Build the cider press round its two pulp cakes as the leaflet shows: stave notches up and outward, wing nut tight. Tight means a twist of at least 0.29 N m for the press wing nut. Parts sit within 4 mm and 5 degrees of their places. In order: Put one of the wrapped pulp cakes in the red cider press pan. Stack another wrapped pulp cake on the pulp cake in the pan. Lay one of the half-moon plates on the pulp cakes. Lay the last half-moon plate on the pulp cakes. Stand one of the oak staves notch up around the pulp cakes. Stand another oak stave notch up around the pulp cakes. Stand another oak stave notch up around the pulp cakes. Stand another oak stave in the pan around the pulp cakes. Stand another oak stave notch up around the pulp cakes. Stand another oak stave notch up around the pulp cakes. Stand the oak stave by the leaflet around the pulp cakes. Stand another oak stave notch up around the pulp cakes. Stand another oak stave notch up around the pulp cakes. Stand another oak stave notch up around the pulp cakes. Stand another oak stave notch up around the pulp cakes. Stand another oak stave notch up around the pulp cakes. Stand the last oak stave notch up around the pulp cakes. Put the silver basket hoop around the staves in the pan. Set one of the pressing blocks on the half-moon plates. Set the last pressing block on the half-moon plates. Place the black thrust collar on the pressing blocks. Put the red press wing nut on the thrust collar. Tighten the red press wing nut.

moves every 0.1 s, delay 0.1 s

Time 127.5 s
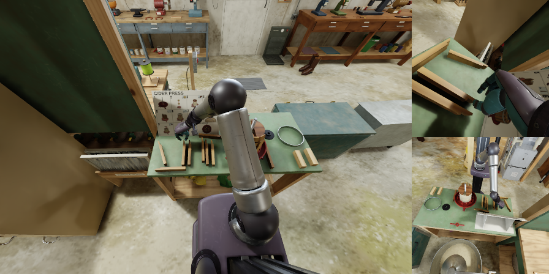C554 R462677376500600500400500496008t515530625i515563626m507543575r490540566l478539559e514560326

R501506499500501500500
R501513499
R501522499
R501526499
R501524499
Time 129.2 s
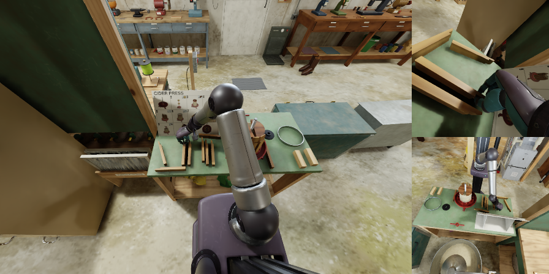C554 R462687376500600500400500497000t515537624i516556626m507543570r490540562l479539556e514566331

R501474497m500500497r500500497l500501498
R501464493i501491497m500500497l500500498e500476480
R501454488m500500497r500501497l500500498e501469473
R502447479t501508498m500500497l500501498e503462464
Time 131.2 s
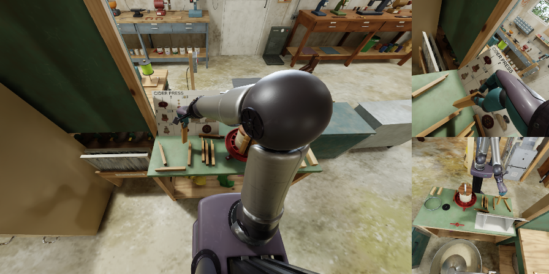C554 R470633370489599506441489580000t515537624i516554625m507545563r489543555l478542551e523532283

R516484522504534503500e455507474
R519484520504533503500e448511471
R524484515505535502500e442517466
R529485510505537502500e433525461
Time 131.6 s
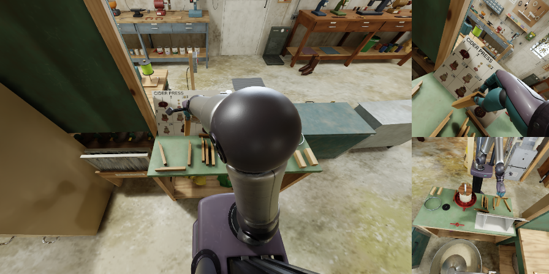C554 R476628379489598514479484596000t515538624i516554625m507545563r489543555l478542551e507534273

R532487501506538501500
R533489493506539501500
R533491486506539500500
R532494481506539500500
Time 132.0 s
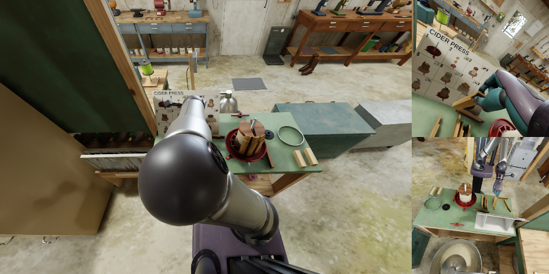C554 R486625380495597522520479596000t515539624i517553624m507545563r489543555l478542551e484546260

R531496478506539499500
R530498477506539499500
R530499477506539498500t502506498i501495499
R530501477505539498500
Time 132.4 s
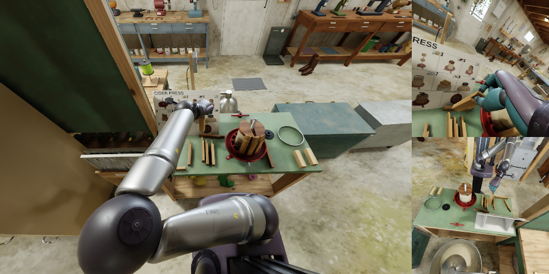C554 R495623375505596528552474581000t515539624i517553624m507545563r489543555l478542551e469562251

R530502477504539497500
R531503478503539497500t501506498i501493498
R531503479503539496500
R532504480503540496500
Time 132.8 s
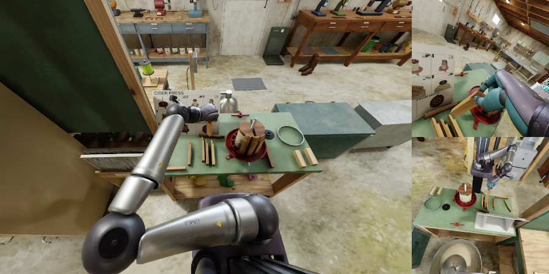C554 R505623368521594529582468547000t516539624i517555626m507545563r489543555l478542551e455587252

R532506481502540496500
R533508483502538496500
R532511487501529497500
R529513491500518498500
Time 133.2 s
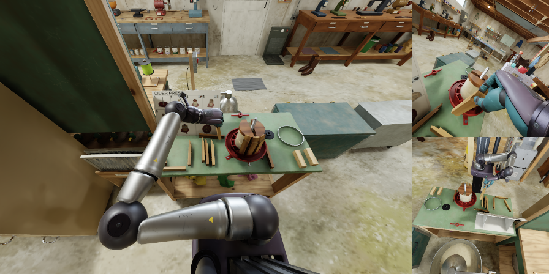C554 R514624362534592522592463513000t516538624i516555626m507545563r489543555l478542551e452596259

R523513496
R518512498
R511508500
hold
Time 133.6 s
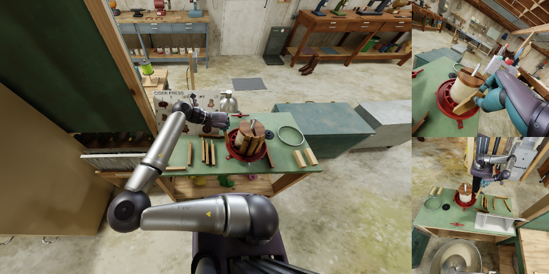C554 R522628360538591517592462498000t516537624i516556626m507545563r489543555l478542551e451600265

hold
hold
hold
hold
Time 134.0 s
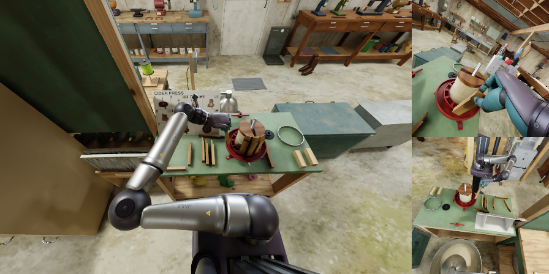C554 R523629361538591516592462498000t516537624i516556626m507545563r489543555l478542551e451600266

hold
R508503499503498496500
R515506499505495492500
R516508499505495492500
R513508500
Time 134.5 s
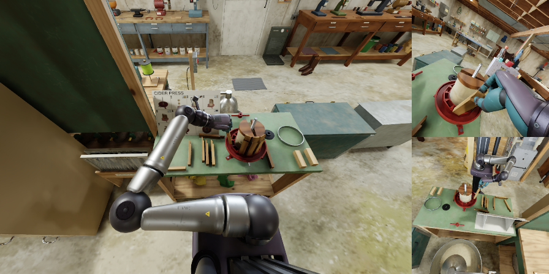C554 R526630361543588521590456500000t516537624i516556626m507545563r489543555l478542551e450605264

R508507500
R503506499
R497504494t500509498i502489496
R493501490500500502500
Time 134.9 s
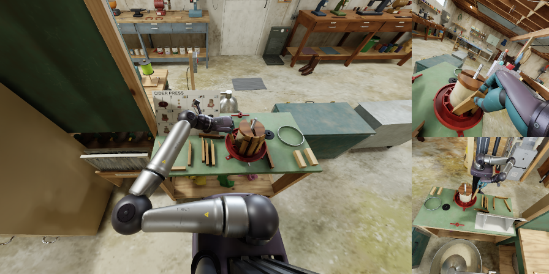C554 R528633361544587522589455501000t516537624i516556626m507545563r489543555l478542551e450607264

R500498494498501507500
R511495503495502512500
R521496511492502515500
R526497516490502516500e513454543
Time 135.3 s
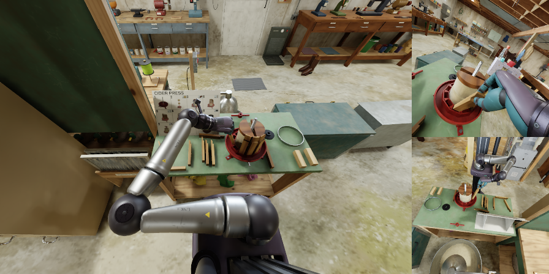C554 R529632361536592518593464501000t515536625i517555626m507545563r489543555l478542551e451599267

R528500516491501516500e516458544
R528501515492501514500e517463541
R522502510495500510500
R513502505
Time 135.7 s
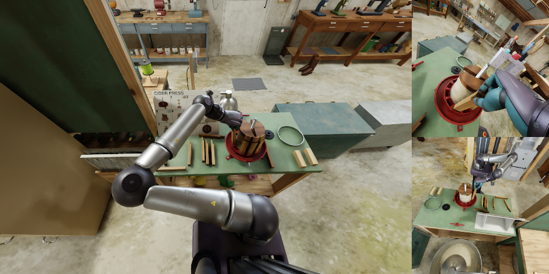C554 R535632365522597509597478502000t515536625i517555626m507545563r489543555l478542551e455589277

R505501501499500502500
Rt503510497i501491497
hold
hold
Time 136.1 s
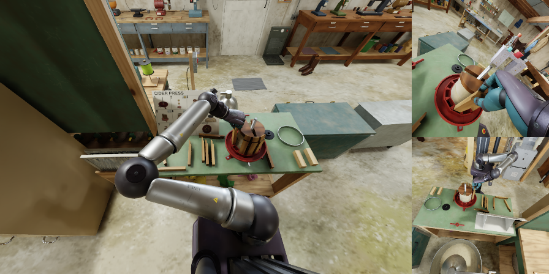C554 R537633366519598508598481503000t515536625i517555626m507545563r489543555l478542551e457585281

hold
R501495498
R500490498
R493491495503501496500
R486495491506501492500
